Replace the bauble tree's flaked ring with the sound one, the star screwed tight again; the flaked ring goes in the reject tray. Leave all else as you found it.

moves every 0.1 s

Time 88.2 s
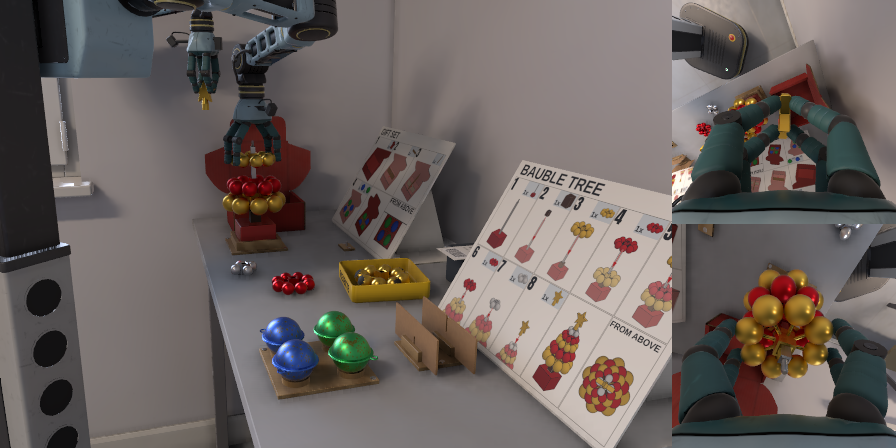C515 R453550593500600499425499434096t519444632i519557632m481557632r481443632e490474529 L418510632500600500513500599005t519512630i519491630m481489630r481510630e347470608

R500524499
R500517499
R500509499
hold
hold
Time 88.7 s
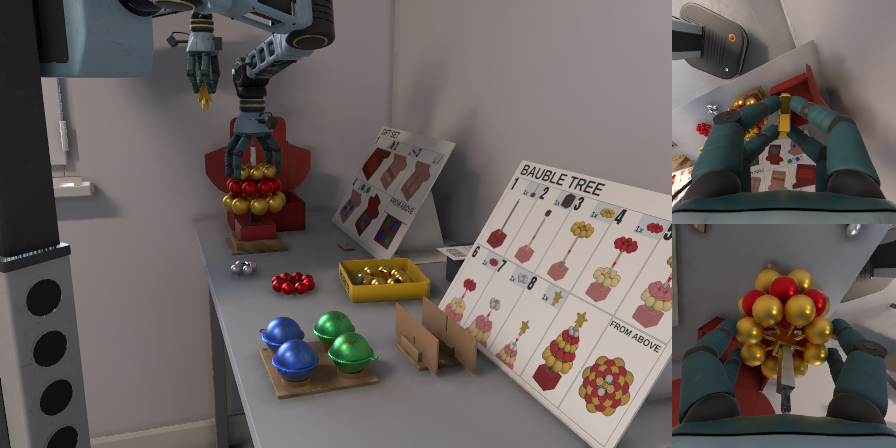C515 R453556593500600500425500434096t519444632i519557632m481557632r481443632e488477529 L418510632500600500513500599005t519512630i519491630m481489630r481510630e347470608

hold
Rt499510501i501485502m501482502r501515502
Rt500503501i500495501m500494501r500505501
Rt500499500i500501500m500501500r500499500
Rt500497500i500503500m500503500r500497500
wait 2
Rt500498500
R500493498t500498500i500501500m500501500r500499500
R500485498t500498499i500502499m500502499r500498499e502490500
R500470499t500498499i500502499r500498499
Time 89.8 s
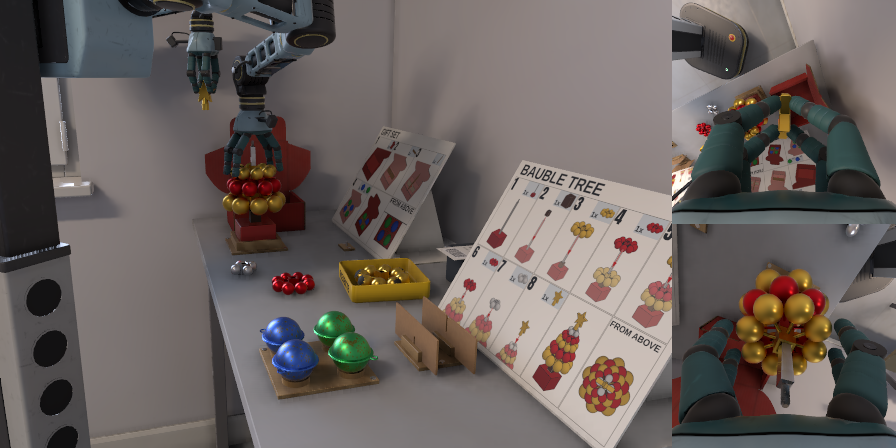C515 R453554593500600500425500434106t519439631i519561632m481561632r481439632e489476529 L418510632500600500513500599005t519512630i519491630m481489630r481510630e347470608

R500458499
R500449498m500501500
R501447495t499506500i500496500m500495500r500504500
R505452484500499500500
R511461470499498500500t500505500i500496500r500504500
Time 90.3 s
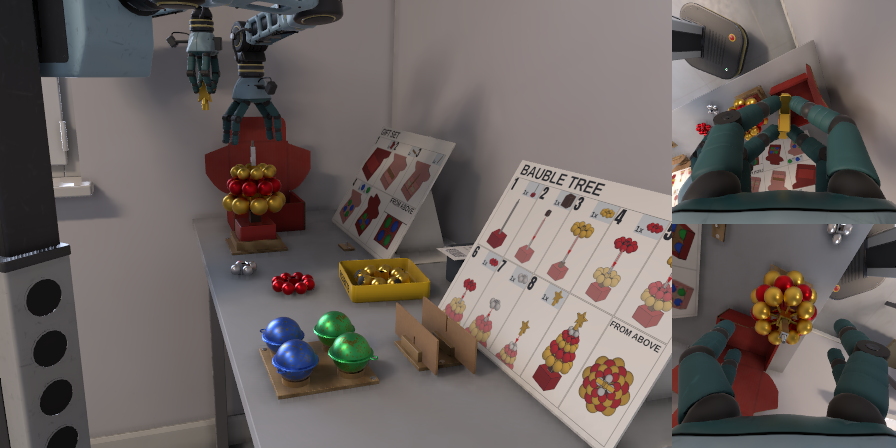C515 R454535592500600500425500434101t518442631i519559631m481559631r481441631e493466527 L418510632500600500513501599005t519512630i519491630m481489630r481510630e347470608

R517475454499497500500i500499500m500499500r500501500
R522490443499496500500t500506501i500493501m500493501r500507501
R523505438499496500500t500501500i500498500m500498500r500502500
R523518437499496500500t500503501i500495501m500495501r500505501
R522528440499496500500t500497499i500501499m500502499r500499499
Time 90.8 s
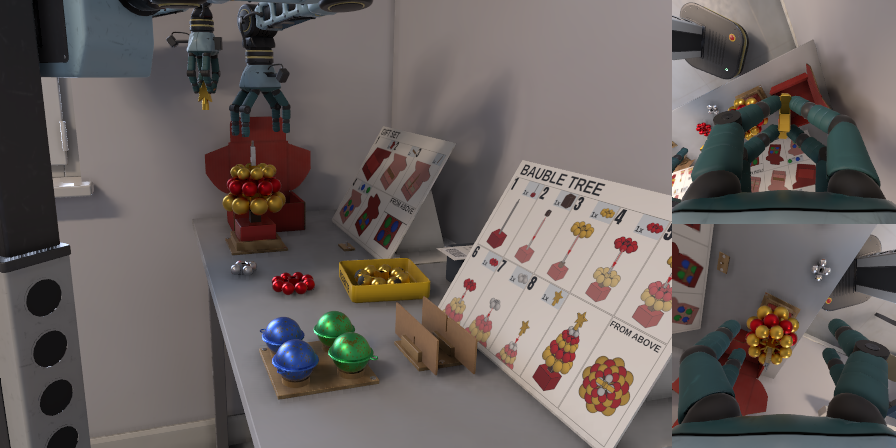C515 R462531570500600501428501431092t519446631i519554632m481554632r481446632e505464508 L418510632500600500513500599005t519512630i519491630m481489630r481510630e347470608

R521535442499495500500
R520541446498495500500
R519544448498496500500t500499500m500501500e509512456
R517546450499496500500e505511460
R516548452499496500500
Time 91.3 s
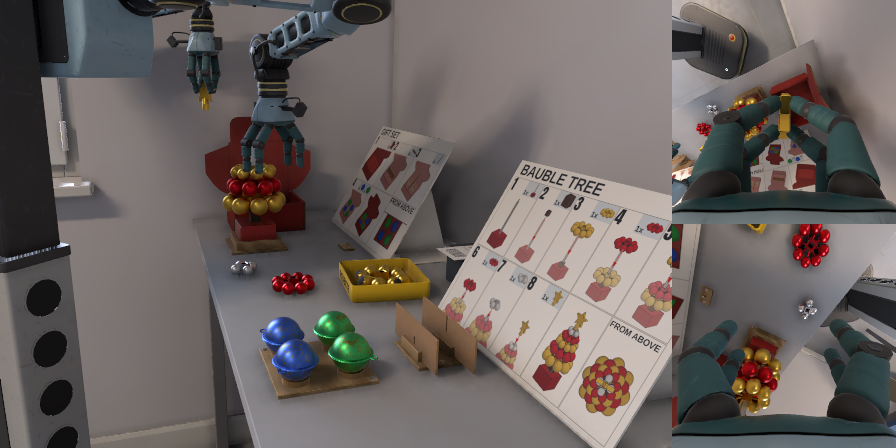C515 R471548548500600500433500426095t519444631i519556631m481556631r481445631e511469487 L418510632500600500513500599005t519512630i519491630m481489630r481510630e347471608

R515549454500496500500
R515551456500496500500
R515552457500496500500
R514553459500496500500
R514551462500496499500
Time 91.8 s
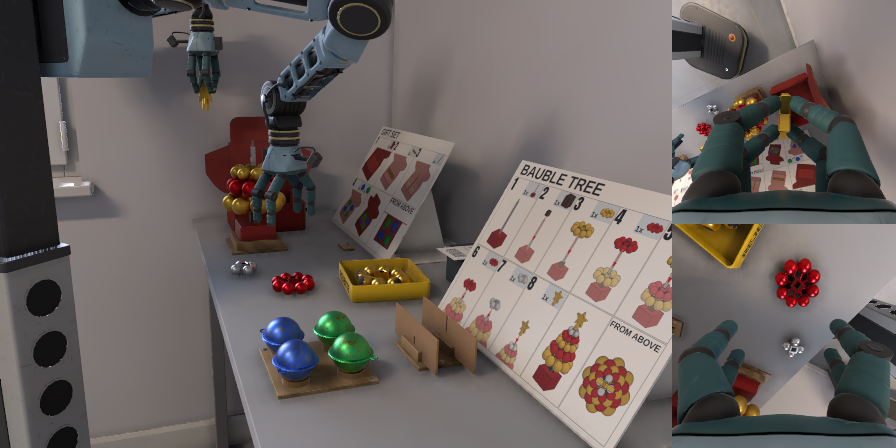C515 R477570530499600500437500422096t519444631i519556631m481556631r481444631e510475473 L418510632500600500513500599005t519512630i519491630m481489630r481510630e347470608

R512547466500496499500
R509537473
R506525481500498500500
R503513490
hold
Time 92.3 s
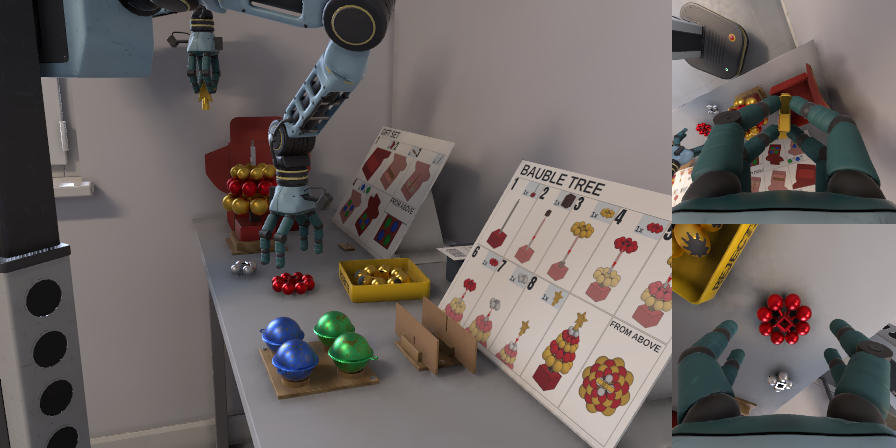C515 R481585519499600500441499420096t519444631i519556631m481556631r481444631e509479470 L418510632500600500513500599005t519512630i519491630m481489630r481510630e347470608

R499501499
hold
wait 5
R498503500
R498509500e501502509
R498517500
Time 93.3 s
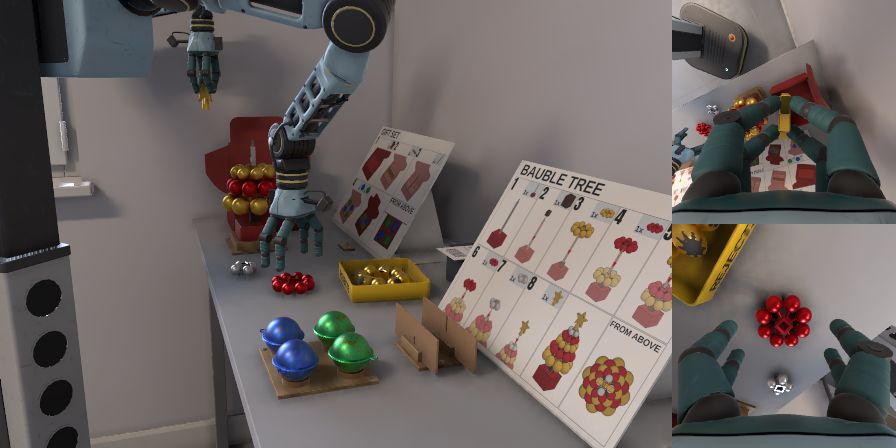C515 R481586519499600500441500420096t519444631i519556631m481556631r481444631e509479471 L418510632500600500513500599005t519512630i519491630m481489630r481510630e347470608

R499523500
R499525500e497516511
R500523499
R499519499
R499515499
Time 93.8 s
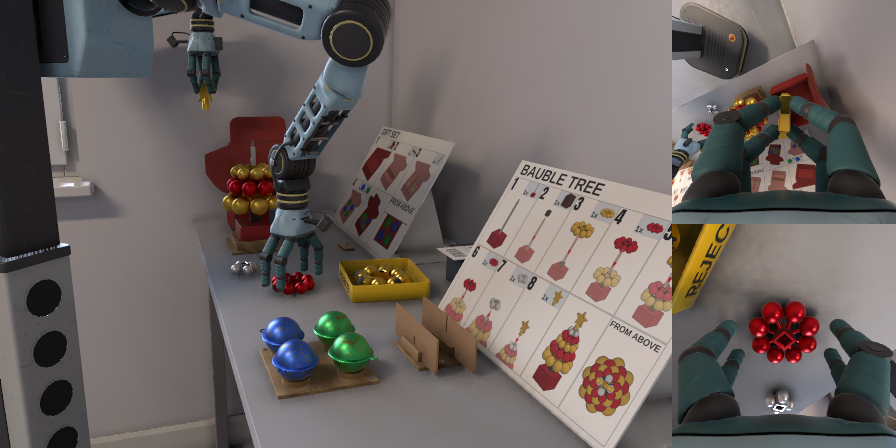C515 R481596519499600500441499420096t519444631i519556631m481556631r481444631e508485476 L418510632500600500513500599005t519512630i519491630m481489630r481510630e347470608

R499509499
hold
hold
hold
Rt500513500i500488500m500488500r500512500
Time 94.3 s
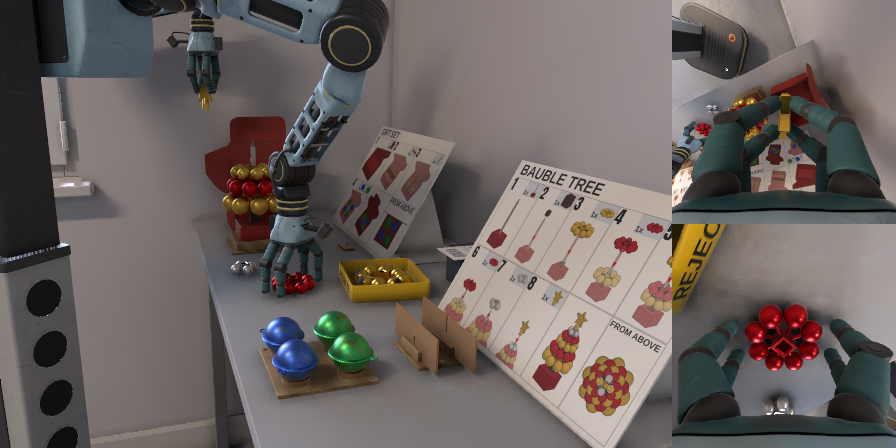C515 R481599519500600500441500420095t519444631i519555631m481556631r481445631e508486477 L418510632500600500513500599005t519512630i519491630m481489630r481510630e347470608

hold
Ri500489500m500489500r500511500
Rt500503500m500495500
Rt500508500i500487500m500488500r500512500
Rt500513500i500479499m500480499r500521499
R499498500t500514500i500478499m500479499
R499494500t500513500
R499489500
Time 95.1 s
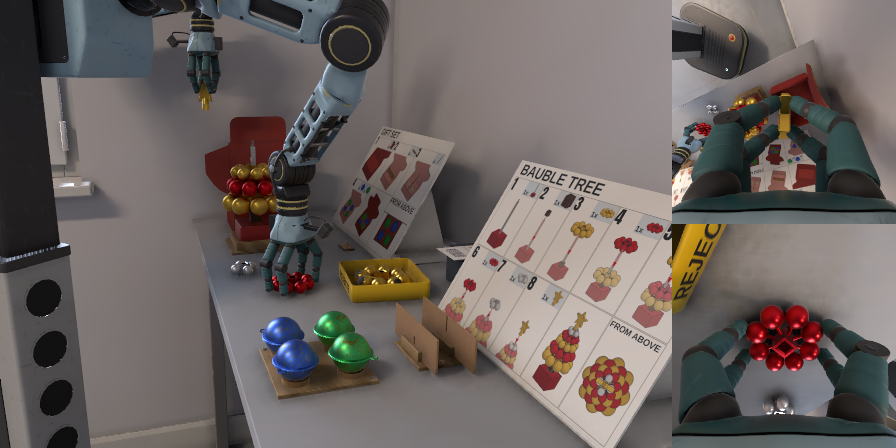C515 R481598519500600500441500420074t519455631i519546631m481546631r481455631e508486476 L418510632500600500513500599005t519512630i519491630m481489630r481510630e347470608

R499483499
R499482499
R500483499
R499488500
hold
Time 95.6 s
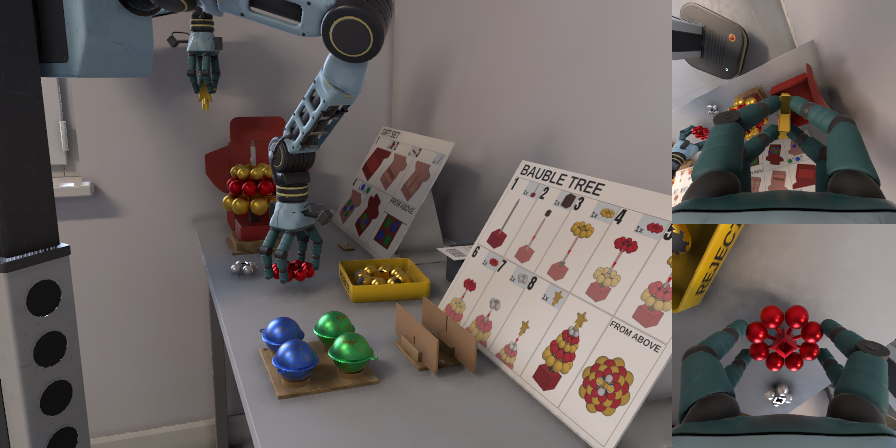C515 R481592519500600500441500420074t519455631i519546631m481546631r481455631e509482473 L418510632500600500513500599005t519512630i519491630m481489630r481510630e347470608

hold
hold
hold
R498495503500499500500
R496488507
R493477516500498500500
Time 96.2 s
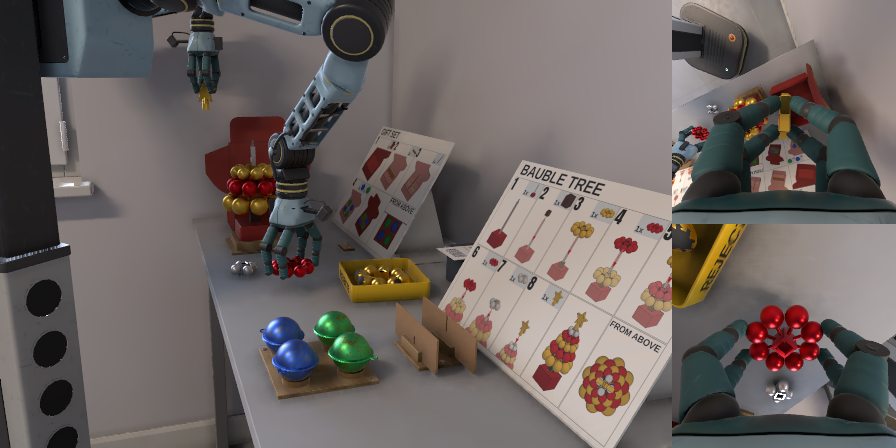C515 R481590520499600500441500419074t519455631i519546631m481546631r481455631e509482473 L418510632500600500513500599005t519512630i519491630m481489630r481510630e347470608

R489467524500498500500
R486457532500497500500
R484452537500497500500
R484449539500497500500e503487524
R484448540500497500500
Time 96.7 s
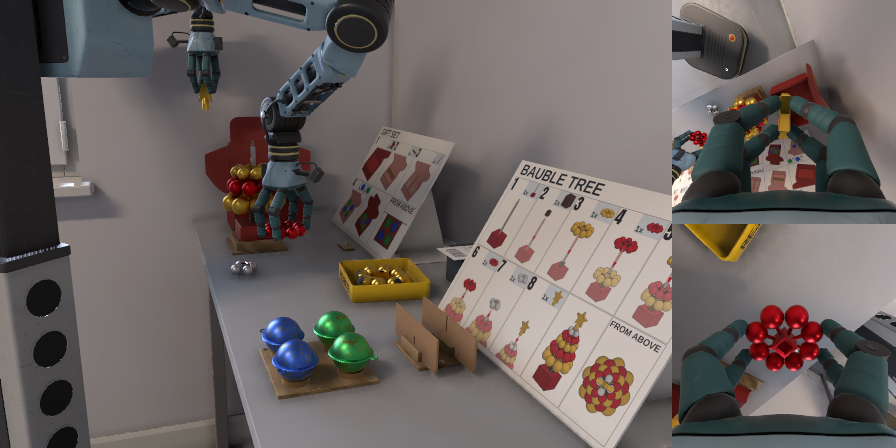C515 R476573533500600500444500417074t519455631i519546631m481546631r481455631e510478477 L418510632500600500513500599005t519512630i519491630m481489630r481510630e347470608

R484447540500497500500 Lt500477488
R483448540500497500500
R483448541500496500500
R482449541
R482450543500497500500
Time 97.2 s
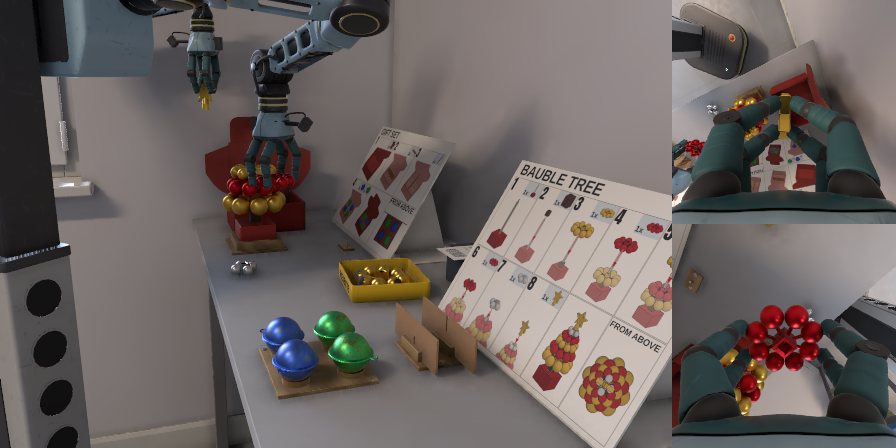C515 R469551551500600500448500415074t519455631i519546631m481546631r481455631e510472490 L418510632500600500513500599005t519512630i519491630m481489630r481510630e347470608

R482452544500497500500e491481543
R481456546500496500500e488481545
R480460548500496500500e484485546
R480469547e481490545
R481478544500498500500
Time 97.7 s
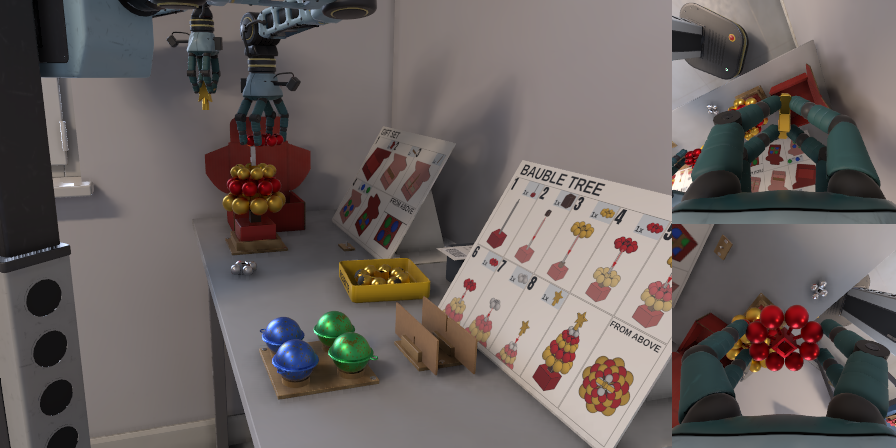C515 R462533570500600499452499412074t519455631i519546631m481546631r481455631e505466509 L418510632500600500513500599005t519512630i519491630m481489630r481510630e347470608

R484488538501498500500
R486494534501498500500
R486499535501498500500
R485503537501498500500
R486504533501498500500
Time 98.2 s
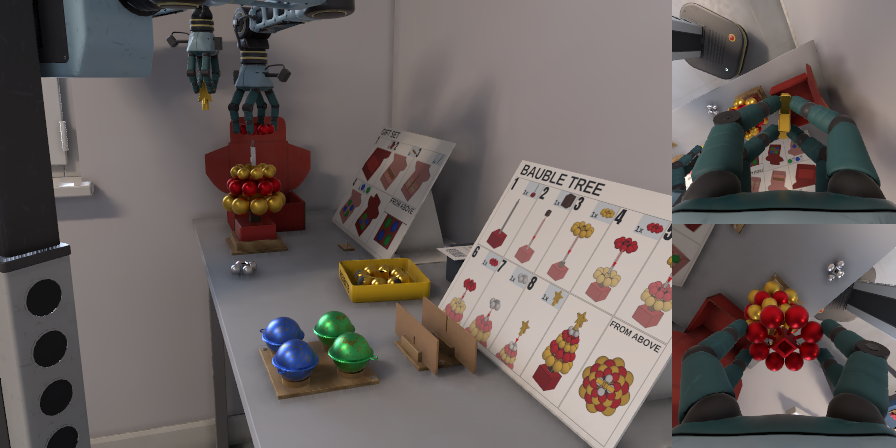C515 R455531587500600499455499411074t519455631i519546631m481546631r481455631e496466523 L418510632500600500513500599005t519512630i519491630m481489630r481510630e347470608

R490504524
R494502513
R498501506
hold
hold
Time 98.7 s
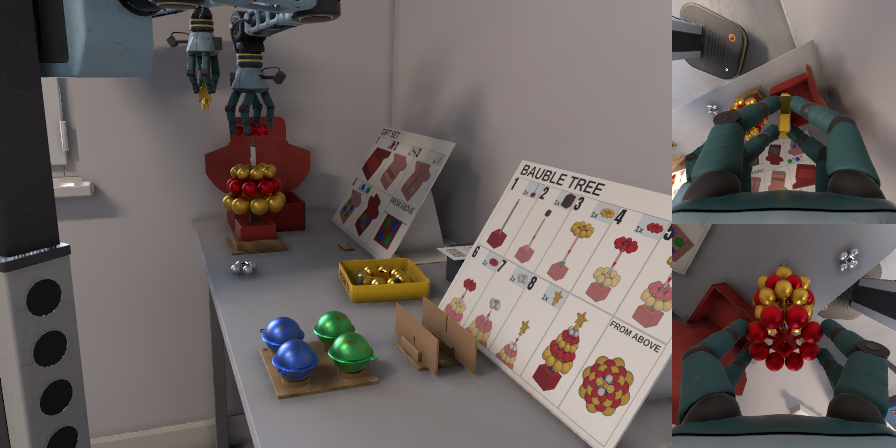C515 R453532594500600499456499410074t519455631i519546631m481546631r481455631e491466528 L418510632500600500513500599005t519512630i519491630m481489630r481510630e347470608

hold
hold
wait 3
R501499497
hold
hold
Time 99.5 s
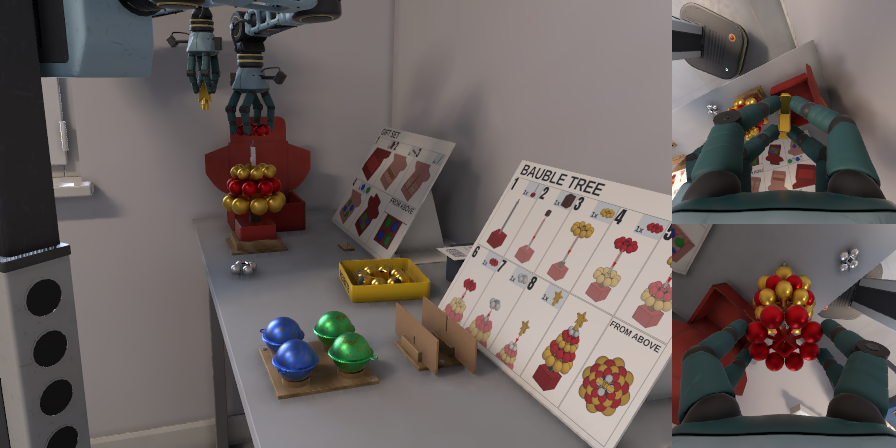C515 R453532594500600500456500410074t519455631i519546631m481546631r481455631e491466528 L418510632500600500513500599005t519512630i519491630m481489630r481510630e347470608

hold
hold
R500504498
R500508498
R500512498
R500514499
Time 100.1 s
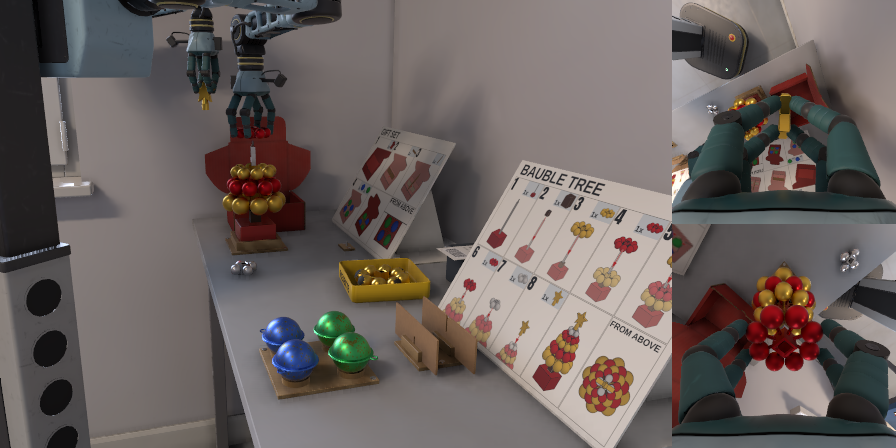C515 R453534593500600500456499410074t519455631i519546631m481546631r481455631e491467528 L418510632500600500513500599005t519512630i519491630m481489630r481510630e347470608

R500515499
R500515499
R500516498
R500519498
R500523498
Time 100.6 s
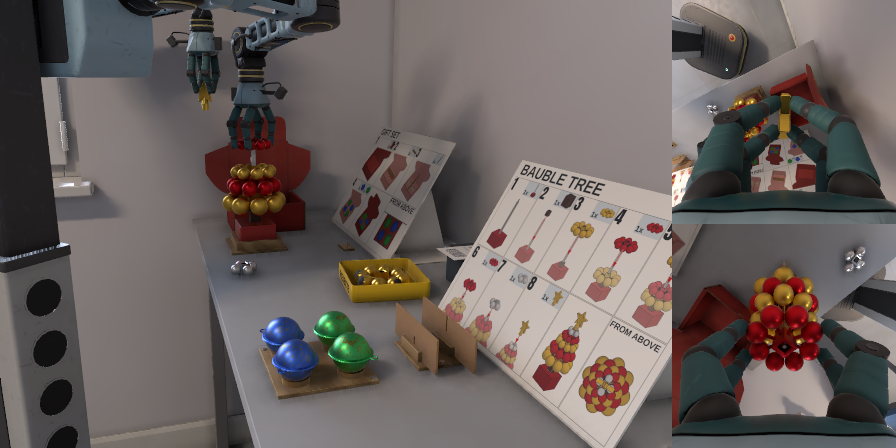C515 R453541593500600499456499410074t519455631i519546631m481546631r481455631e491471528 L418510632500600500513500599005t519512630i519491630m481489630r481510630e347470608

R500525499
R500522499
R500516499
R500508498
R500504498
